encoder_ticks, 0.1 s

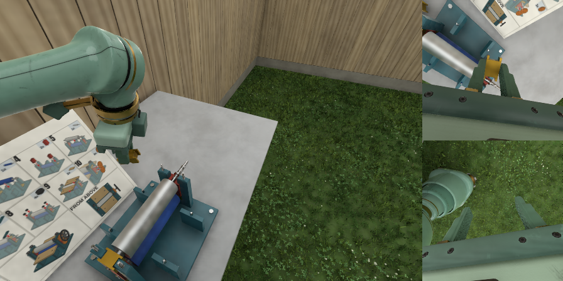R joints 110 92 -79 125 -130 139 -42, 321 -422 304, 1 1 -100, 39 -92 0, 76. L joints 100 31 -82 111 137 -139 38, 460 147 259, 15 21 -97, 99 -5 14, 25. Torso joints 323. Base. Head -6 43. Camera 154 -8 564, 73 -7 -68, -10 -100 0
3298,3099,1148,3471,568,3635,1571,76,3183,2404,1118,3307,3604,470,2482,25,323,0,0,2048,1985,2538

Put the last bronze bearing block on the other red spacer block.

3299,3100,1149,3470,569,3635,1571,76,3166,2281,1091,3220,3574,459,2289,18,323,0,0,2048,1985,2538
